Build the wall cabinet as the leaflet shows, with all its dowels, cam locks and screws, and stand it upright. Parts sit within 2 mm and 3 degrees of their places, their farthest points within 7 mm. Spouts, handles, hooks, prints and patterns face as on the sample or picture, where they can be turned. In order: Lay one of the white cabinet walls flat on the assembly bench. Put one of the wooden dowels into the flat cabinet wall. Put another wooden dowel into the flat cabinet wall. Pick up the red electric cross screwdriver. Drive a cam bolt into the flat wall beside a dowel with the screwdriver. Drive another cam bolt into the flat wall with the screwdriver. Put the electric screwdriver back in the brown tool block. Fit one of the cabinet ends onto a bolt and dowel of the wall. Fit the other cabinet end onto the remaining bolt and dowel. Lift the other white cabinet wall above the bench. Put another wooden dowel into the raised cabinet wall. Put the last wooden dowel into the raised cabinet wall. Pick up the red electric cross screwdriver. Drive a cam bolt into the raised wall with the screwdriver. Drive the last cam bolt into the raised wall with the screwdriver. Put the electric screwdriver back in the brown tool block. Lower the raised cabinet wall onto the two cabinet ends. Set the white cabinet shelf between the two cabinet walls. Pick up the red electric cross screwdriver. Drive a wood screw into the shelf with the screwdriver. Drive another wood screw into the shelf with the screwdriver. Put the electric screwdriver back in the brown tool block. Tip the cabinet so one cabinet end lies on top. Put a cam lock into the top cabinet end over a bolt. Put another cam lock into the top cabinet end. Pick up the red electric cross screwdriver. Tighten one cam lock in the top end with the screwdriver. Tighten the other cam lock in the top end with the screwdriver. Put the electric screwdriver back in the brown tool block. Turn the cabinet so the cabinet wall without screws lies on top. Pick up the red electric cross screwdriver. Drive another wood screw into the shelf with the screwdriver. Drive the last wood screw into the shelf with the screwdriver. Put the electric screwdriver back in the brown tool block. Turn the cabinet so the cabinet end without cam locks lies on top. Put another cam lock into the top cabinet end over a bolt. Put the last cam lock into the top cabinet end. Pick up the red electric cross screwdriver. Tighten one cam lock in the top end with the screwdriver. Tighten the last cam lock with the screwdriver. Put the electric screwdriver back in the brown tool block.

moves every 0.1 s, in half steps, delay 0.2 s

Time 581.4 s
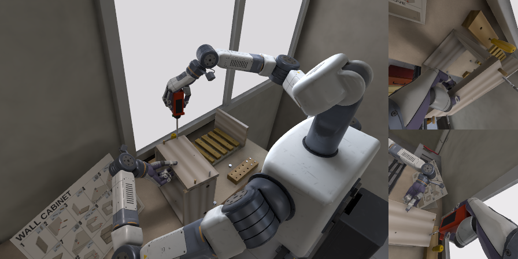C539 R489648465493600498405493471036t513518624i521568626m505570626r487560621l472563609e593619490 L489695428589500545501400498010t515466624i523441625m506441625r490458556l478458551e469680327

R500518503 Lt502474490m500513494r500499500
hold
Rt507534490
hold
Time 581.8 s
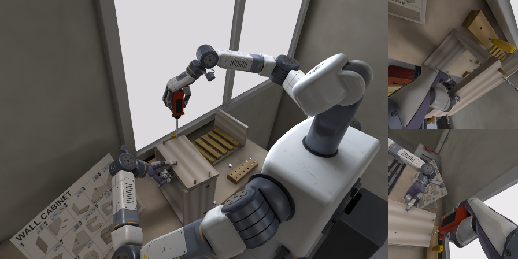C539 R489648465493600498405493471036t513518624i521568626m505570626r487560621l472563609e593619490 L489695428589500545501400498010t515466624i523441625m506441625r490458556l478458551e469680327

R498518504
hold
hold
R500520503
